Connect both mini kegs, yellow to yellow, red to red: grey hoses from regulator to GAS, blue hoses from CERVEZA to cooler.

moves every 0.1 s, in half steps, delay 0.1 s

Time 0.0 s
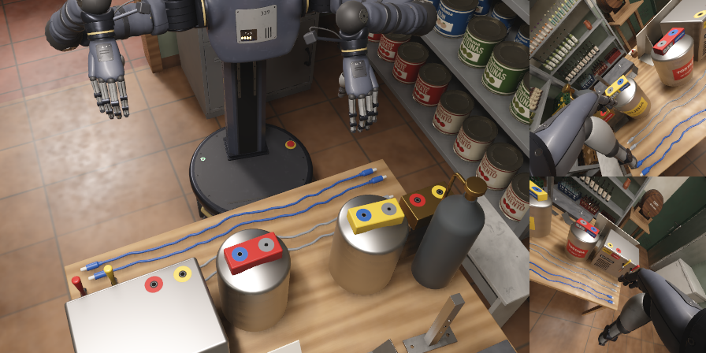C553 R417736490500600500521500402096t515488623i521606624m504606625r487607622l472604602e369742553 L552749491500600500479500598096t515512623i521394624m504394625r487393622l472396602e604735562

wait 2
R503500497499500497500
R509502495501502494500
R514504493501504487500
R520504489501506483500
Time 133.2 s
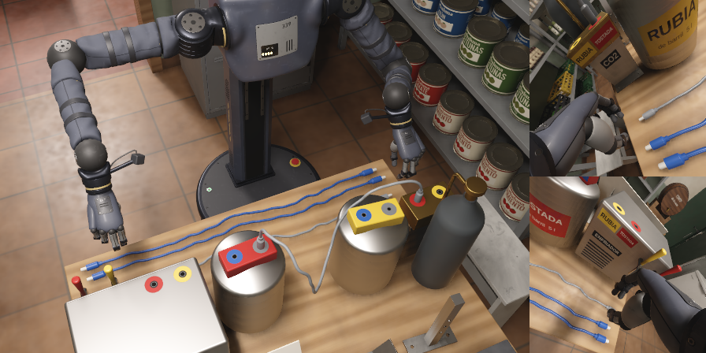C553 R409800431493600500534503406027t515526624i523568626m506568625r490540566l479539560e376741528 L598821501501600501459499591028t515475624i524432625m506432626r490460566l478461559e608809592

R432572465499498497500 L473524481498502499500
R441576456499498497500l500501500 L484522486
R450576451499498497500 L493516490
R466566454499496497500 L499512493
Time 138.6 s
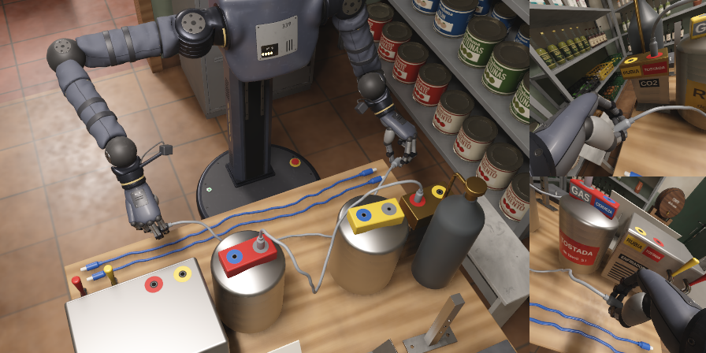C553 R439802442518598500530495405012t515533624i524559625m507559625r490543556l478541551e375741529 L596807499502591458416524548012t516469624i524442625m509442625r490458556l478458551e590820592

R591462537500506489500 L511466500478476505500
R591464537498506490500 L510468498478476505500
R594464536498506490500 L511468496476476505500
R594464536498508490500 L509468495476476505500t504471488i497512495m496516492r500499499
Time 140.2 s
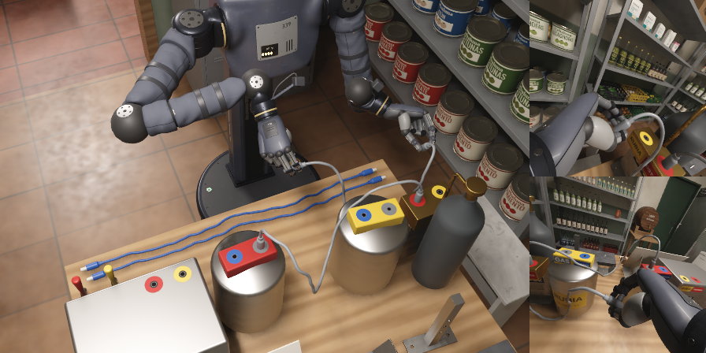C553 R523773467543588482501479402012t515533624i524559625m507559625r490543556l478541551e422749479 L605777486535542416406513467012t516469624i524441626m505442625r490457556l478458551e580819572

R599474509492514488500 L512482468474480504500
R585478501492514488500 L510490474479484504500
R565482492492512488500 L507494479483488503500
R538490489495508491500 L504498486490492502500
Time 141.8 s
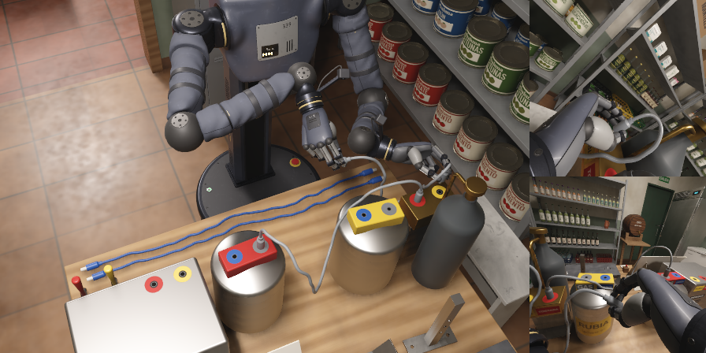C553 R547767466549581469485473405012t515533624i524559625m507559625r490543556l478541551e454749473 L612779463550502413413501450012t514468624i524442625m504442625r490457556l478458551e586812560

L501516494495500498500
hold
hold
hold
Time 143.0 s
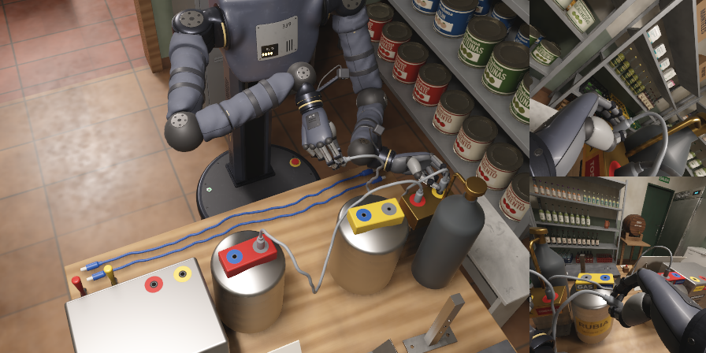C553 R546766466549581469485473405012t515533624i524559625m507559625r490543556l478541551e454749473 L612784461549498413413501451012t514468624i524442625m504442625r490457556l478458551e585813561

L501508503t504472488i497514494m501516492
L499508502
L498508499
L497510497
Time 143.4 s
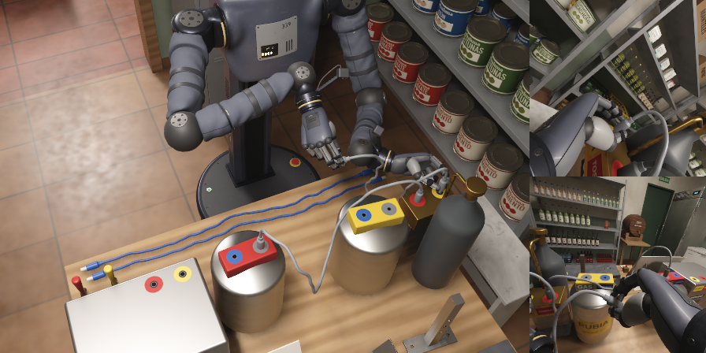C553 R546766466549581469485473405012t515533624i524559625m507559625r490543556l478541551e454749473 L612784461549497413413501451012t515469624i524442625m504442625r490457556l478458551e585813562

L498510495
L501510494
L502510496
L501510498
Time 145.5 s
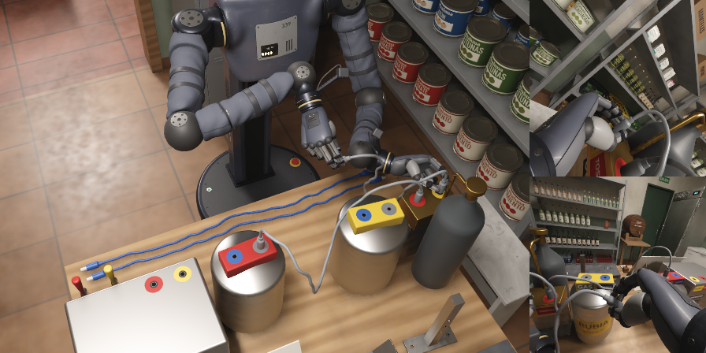C553 R546766466549581469485473405012t515533624i524559625m507559625r490543556l478541551e454749473 L612786461549498413413503451012t515468624i524441625m505442625r490457556l478458551e585813562

L500498500t500498500i500501500m500501500
L500498500t500501500i500499500m500499500
L500498500t500502500i500497500m499497500
L500494500505500502500t500503499i500496499m499497499
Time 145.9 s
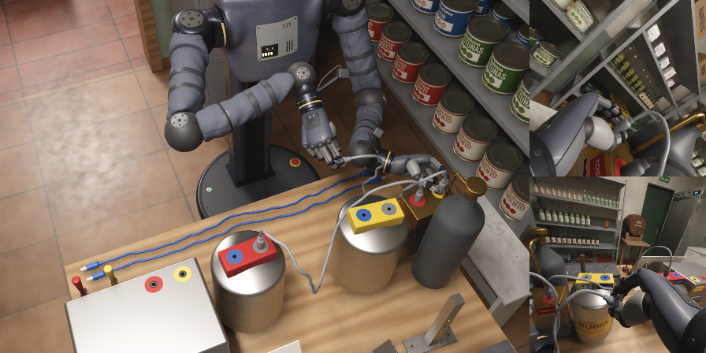C553 R546766466549581469485473405012t515533624i524559625m507559625r490543556l478541551e454749473 L612786461549499413413503451016t515471625i524440626m505440626r490457556l478458551e585814562

L500490500514502508500t500503500i500495500m500495500r500501502l500501501
L500486500521504512500m501496500r500502504l500501504
L501484498527504514500t500500501l500501503
L501482498530504516500t500499500m501499500r500501506l501501505e503484475
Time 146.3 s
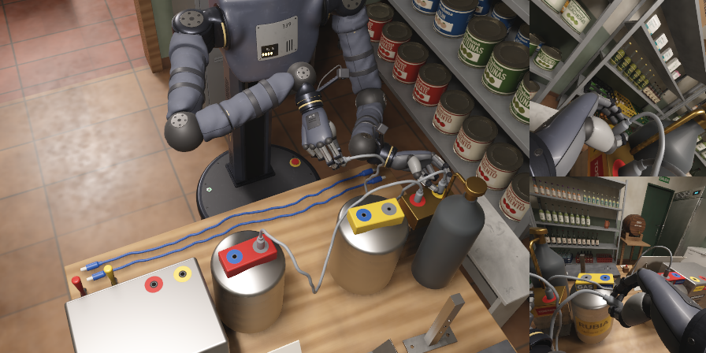C553 R546766466549581469485473405012t515533624i524559625m507559625r490543556l478541551e454749473 L612784461547513413412503453024t515474624i524435625m505435625r490459558l478460553e585813561

L501480498530504516500m501499500l500500503e516476470
L501482498530504516500l500500503e526468468
L502482496530504516500r500500502e518468464
L502482496530504516500r500500502l500500502e506470463
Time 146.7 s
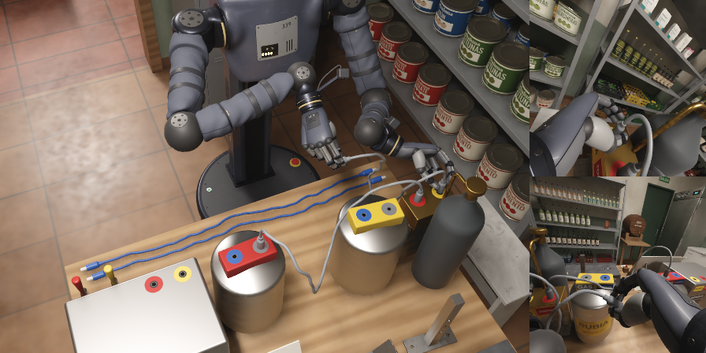C553 R547766466549581469485473405012t515533624i524559625m507559625r490543556l478541551e454749473 L612781460542537417410503456023t515473624i524435625m506434625r490459563l478460557e587808555

L499484497530504516500e499472462
L499486497530504516500r500500502l501500501
L502488496530504516500l501501501
L502488495530504516500
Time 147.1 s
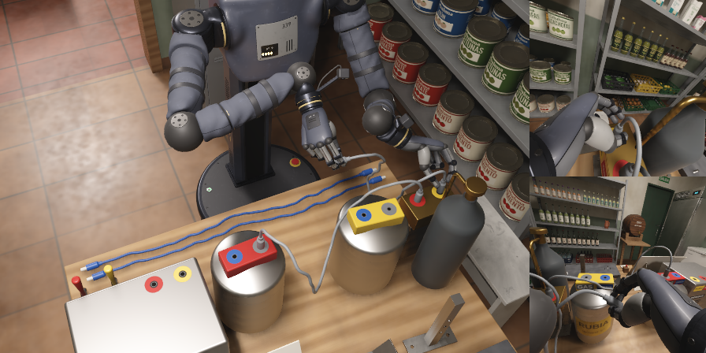C553 R546766466549581469485473405012t515533624i524559625m507559625r490543556l478541551e454749473 L612779460534560427409502460023t515473624i524435625m506434625r490459566l478460559e588802547

L502492496528504515500
L501494498525504513500
L501496498519504511500
L501498498510502507500
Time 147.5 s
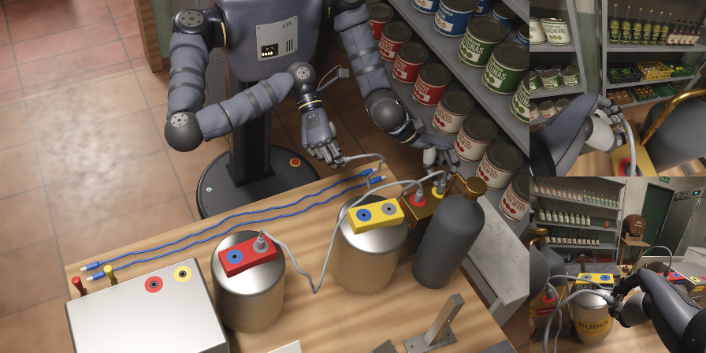C553 R546766466549581469485473405012t515533624i524559625m507559625r490543556l478541551e454749473 L612778460524576440407500463023t515473624i524435625m506434625r490459566l479461560e587795540

L502500501505500502500
hold
L500500500
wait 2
L496502498t500495500i500505500m500505500
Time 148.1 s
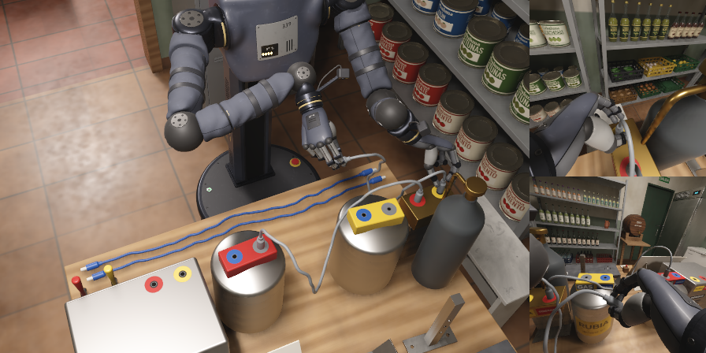C553 R546766466549581469485473405012t515533624i524559625m507559625r490543556l478541551e454749473 L612778460522579443407500463023t515473624i524435625m506434625r490459566l479461560e587793538

L494502499
Lt500495500i500506500m500505500
Lt500495500i500506500m500501500
Lt500496500i500506500
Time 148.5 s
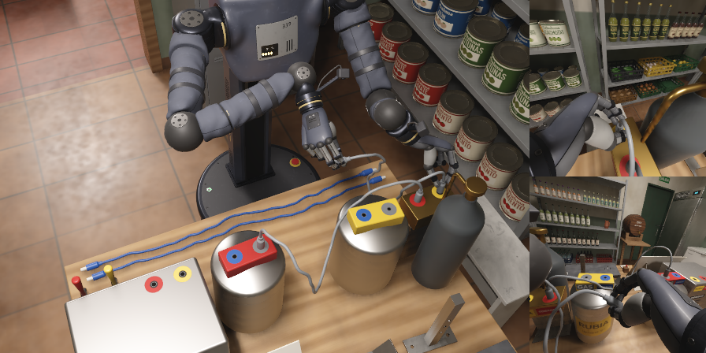C553 R547766466549581469485473405012t515533624i524559625m507559625r490543556l478541551e454749473 L611778460522579443407500463014t515468624i524440626m506438626r490459566l479461560e587793538

Lt500496500i500506500
Lt500495500i500506500
Lt501491497i498505498m500506498r500500499
Lt503472487i496513493m499516493r500500497l500500498
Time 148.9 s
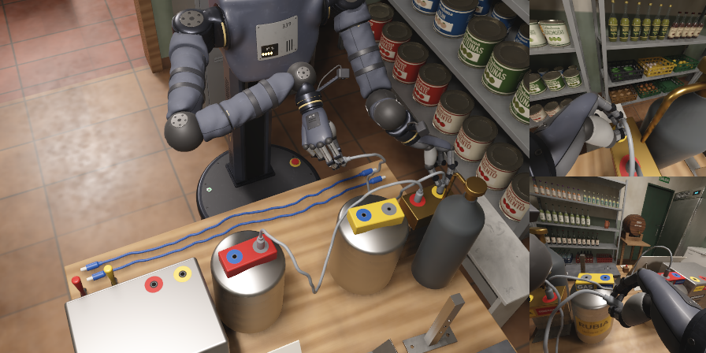C553 R546766466549581469485473405012t515532624i524559625m507559625r490543556l478541551e454749473 L611778460522579443407500463008t515464625i525446626m506437626r490459566l479461560e587793538

Lt507456473i494523487m498525487
Lt508454469i494525486m498527485r500500497l501500497
Lr500500497
Ll501499497
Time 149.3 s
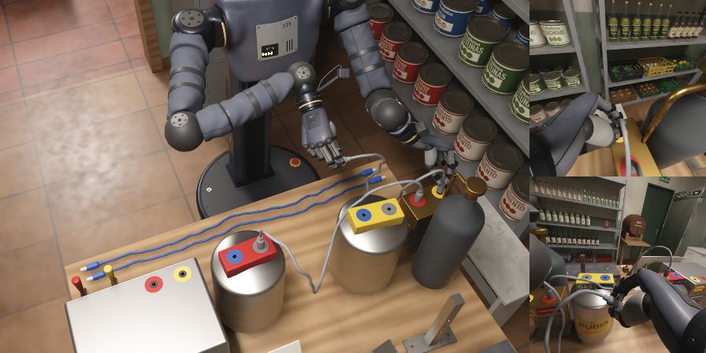C553 R547766466549581469485473405012t515532624i524559625m507559625r490543556l478541551e454749473 L611778460523579443407500463001t515460623i523449625m507439625r490459563l479461557e587793538

Lr500500497
Ll500500498
Lr499500497l500500498
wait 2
Lr500499498l500499498
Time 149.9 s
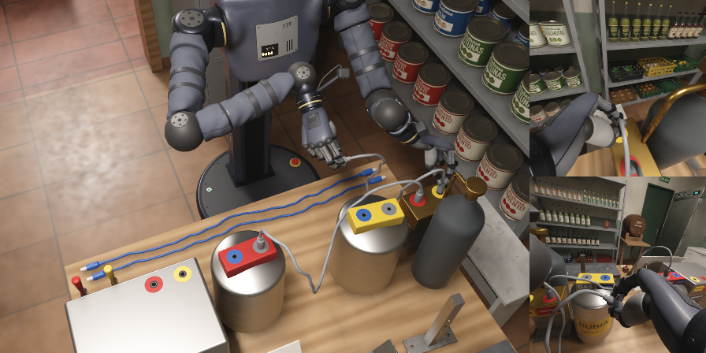C553 R547766466549581469485473405012t515532624i524559625m507559625r490543556l478541551e454749473 L611778460523579443407500463000t515459623i523450624m507438625r490460558l479460553e587793538

L499502497
L500510496
L501518494
L501528492i494522488r500498499l500499499
L503536488e502510510
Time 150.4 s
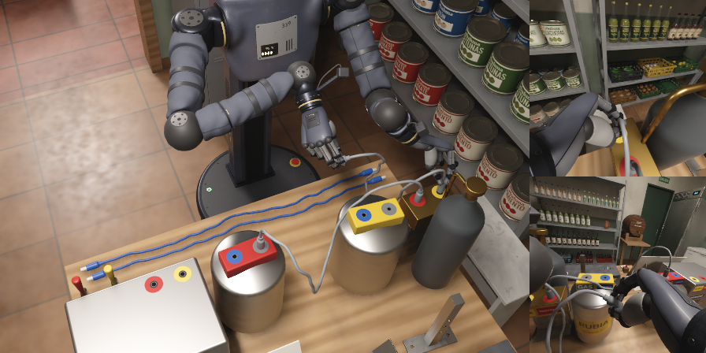C553 R546766466550581469485473405012t515532624i524559625m507559625r490543556l478541551e454749473 L612779460523578443407501463000t515459623i523450624m507438625r490459557l478459551e587793538

L503542488
L502550490
L500548489
hold
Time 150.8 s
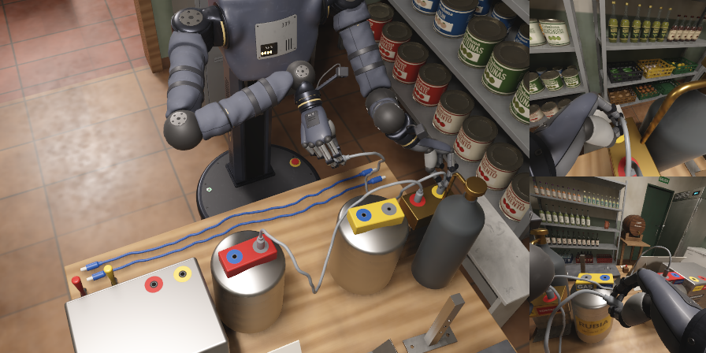C553 R546766466550581469485473405012t515532624i524559625m507559625r490543556l478541551e454749473 L612780459524577441407501463000t516460623i524450624m507439624r490457556l478458550e587794539

hold
hold
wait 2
R503502488498506495500 L500520496m498525488
R502500486497512488500e506502501 L501504498t504463477i495515491m498521490r500500501l500501501
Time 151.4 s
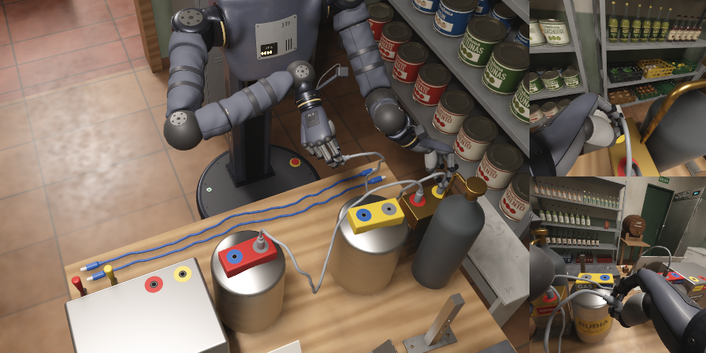C553 R546766466550581468484473405012t515532624i524559625m507559625r490543556l478541551e454749473 L612780459524578442407501463000t517460623i523451624m507439624r490457556l478458550e587794539

R502500481494516480500e500510500 L501502498t501485493i499500498m499508497r500501504l501503503
R498496479487516475500e501514503 Lt498509501i501485502m499495501r500503509l501502507
R496496480484516471500 Lt498515501i501483502m500492501r500502505l501501507
R496500480487516470500 L499502502t498517502i502480502m500492502l500500505
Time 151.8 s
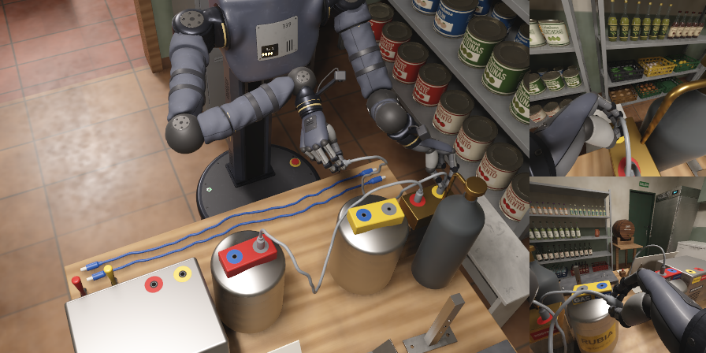C553 R546765462557570457469470410012t515532624i524559625m507559625r490543556l478541551e454751473 L612780459523579443407500463008t516463623i524444624m506437624r490459562l479461555e587794538

R496498479487516470500 L496496509t499511501i499491501r500500502l500500502
R498498479488518473500 L493492521t500503500i499497500m500499500l500500502
R499496482490522474500 L489486534498502499500e481518509
R500496485492526474500 L487482544496502498500r500500502e458530510
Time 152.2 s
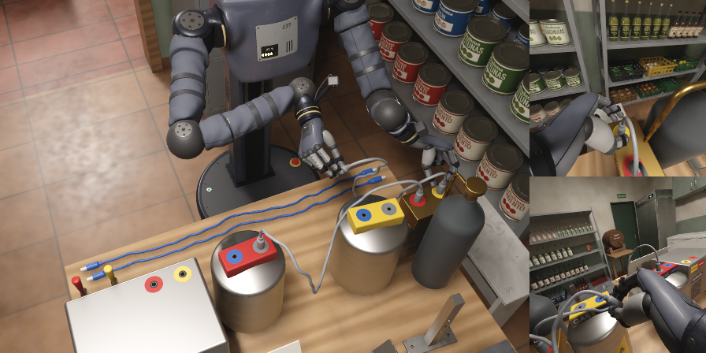C553 R546764457564552443451471418012t515532624i524559625m507559625r490543556l478541551e454757474 L611779462522579443407500463030t515476624i524431626m507431625r490460565l479461559e588795539

R501496487494526475500 L489484554496502498500t500499500e454536514
R507494490496526479500e541540512 L492488558495502496500e464534521
R515492496497520481500e549608537 L499494550494502495500e486530527
R503498493499520487500e547642561 L508500541494502495500e502526529
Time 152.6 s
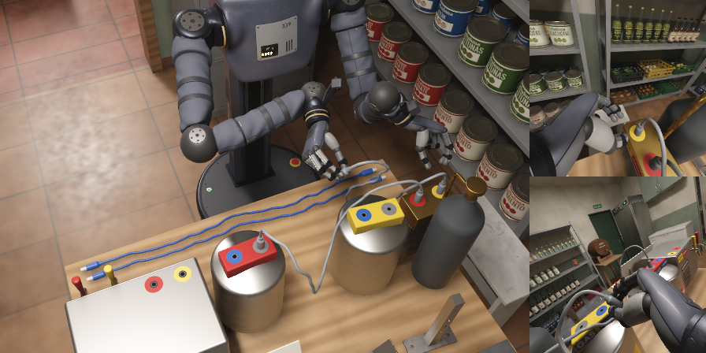C553 R547762453560538430432477430012t515532624i524559625m507559625r490543556l478541551e462762475 L609776473523576439406500465028t515475624i524431625m507431625r490460566l479461560e579802543

R492504488500522489500e537596550 L510502535494504495500
R498498490499524487500e545560542 L519506537491506496500
R504494491499526482500e559558553 L529514542489508495500
R508496493502530481500e568554559 L536516542489508495500
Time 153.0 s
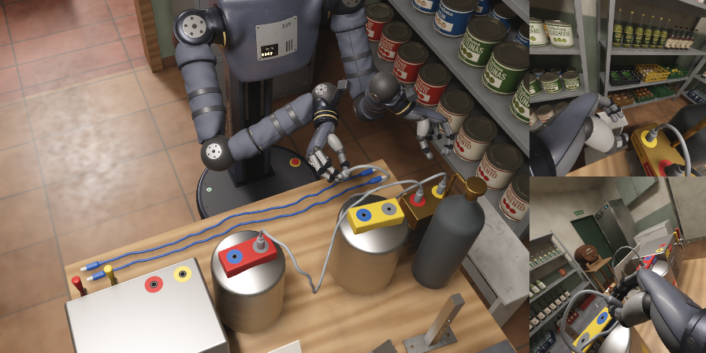C553 R546761451551533421420485442012t515533624i524559625m507559625r490543556l478541551e472784486 L612777481523572434405502469028t515475624i524431625m507431625r490460566l479461560e581808550

R510496492502530481500e567536556 L529510537490508498500
R509498491501528483500e558522546 L518504528494506499500
R504498491498522486500e544510533 L507500519496504498500
R501500492498514490500e527504519 L501500512498502499500
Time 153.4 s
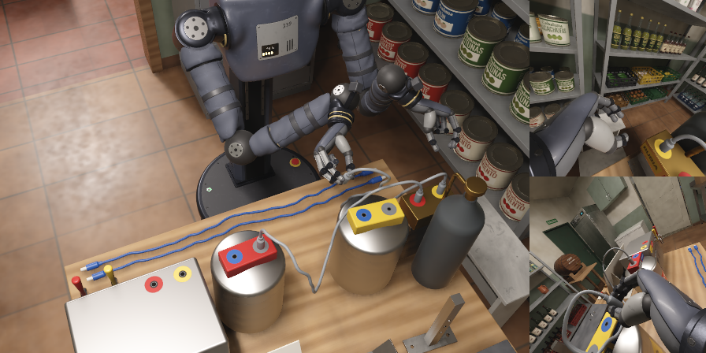C553 R548761449538529412408497460012t515533624i524559625m507559625r490543556l478541551e486792497 L618778488520567429403501474028t515475624i524431625m507431625r490460566l479461560e584813561

R502500495499508493500 L502500510
hold
R500498500
hold
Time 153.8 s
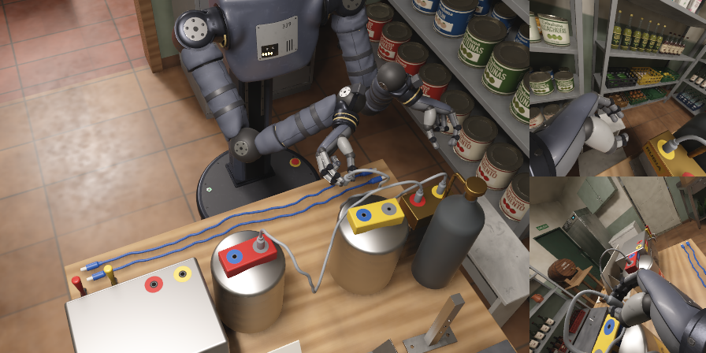C553 R548760448534526410406501465012t515533624i524559625m507559625r490543556l478541551e490793500 L618778490520566428403501475028t515475624i524431625m507431625r490460566l479461560e585814563

hold
L500502500500502500500
R504496502 L504508506503508497500
R510494502 L509516515509514495500
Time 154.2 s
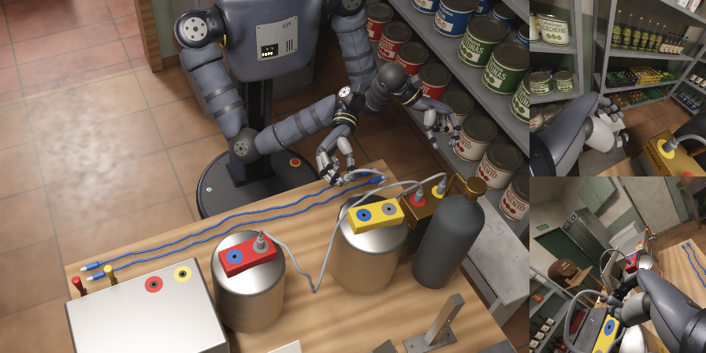C553 R548760448534526410406501465012t515533624i524559625m507559625r490543556l478541551e490793500 L618779490519567428403502476028t515475624i524431625m507431625r490460566l479461560e585814563

R516492503498500499500 L515526520514522493500
R521490503 L519534522518528490500
R526490501498500499500e518480495 L521538522518530490500
R529490498498500499500e516474490 L521538522518530490500
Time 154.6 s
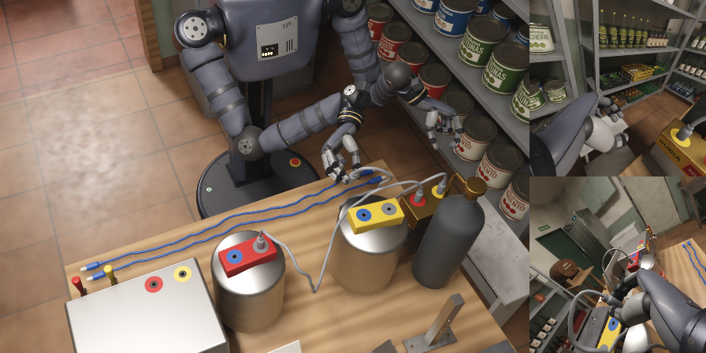C553 R551758448534525409406501465012t515533624i524559625m507559625r490543556l478541551e492791500 L621785494511573433401510494028t515475624i524431625m507431625r490460566l479461560e589816573

R531492494498500499500e516470490 L518536523518530490500
R536494494496498498500e518468490 L515536526519530491500
R536496492e518468490 L513534530519530491500
R535496491498498499500e519468491 L512530532519530491500
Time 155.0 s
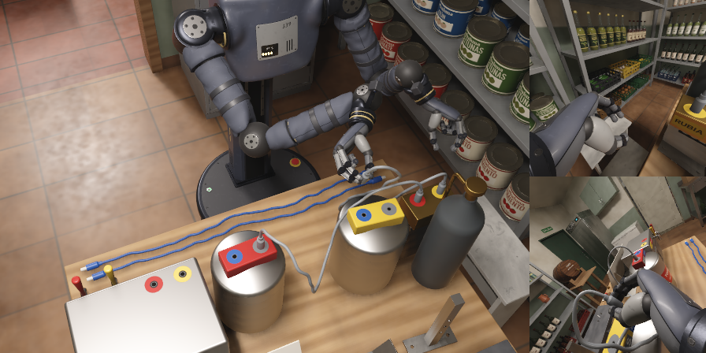C553 R559757447535523409407500464012t515533624i524559625m507559625r490543556l478541551e496785498 L625793500502582442403516518028t515475624i524431625m507431625r490460566l479461560e595817587

R531496494498500499500e518472495 L510528535521528492500
R527496494498500499500t506529487m498487494e516476498 L508526536521528492500
R521496496e512480499 L504524539523528493500
R516498498e508482497 L502522540522528495500
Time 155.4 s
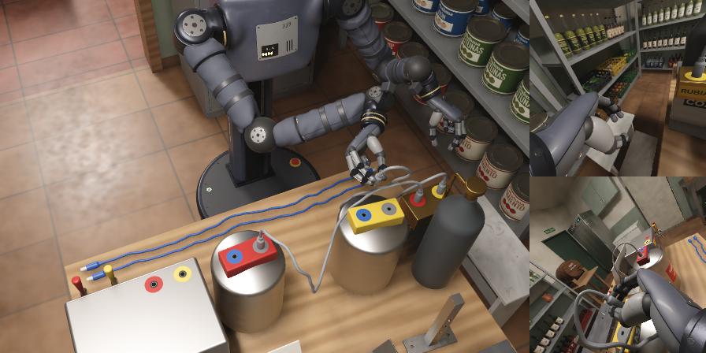C553 R565756445535522409407500465012t516533624i524560625m506559625r490543556l478541551e500779497 L627800508497590456411517541028t515475624i524431625m507431625r490460566l479461560e602814600

R512498499t505529488m500488495e504484495 L502524540522528495500
R508498497e502486495 L502524538520528494500
R505498498498500499500e501488494 L501522531518524495500
R504498500e501488494 L500518524515520496500
